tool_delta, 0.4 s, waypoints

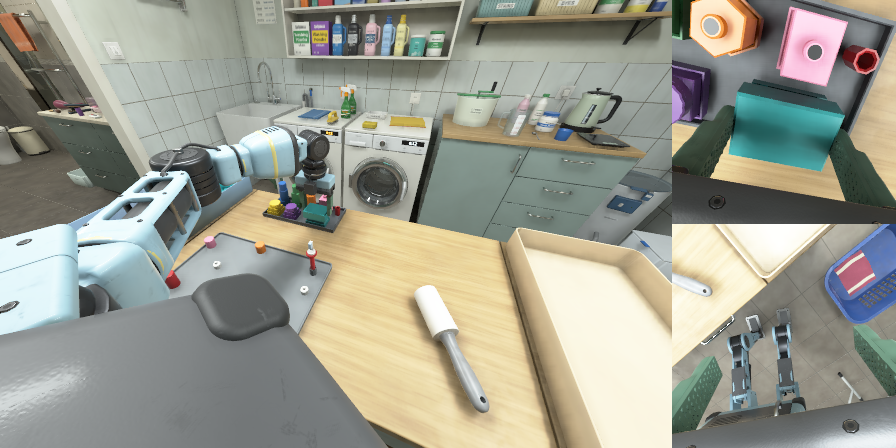R 328 130 -43, 0 100 0, 68 0 -73, 110. L -62 414 609, 0 100 0, 94 0 -35, 77. Base. Head 47 38. Camera 473, 0 62 79, 100 0 0

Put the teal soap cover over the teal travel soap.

L501500519500500500490 B500500500
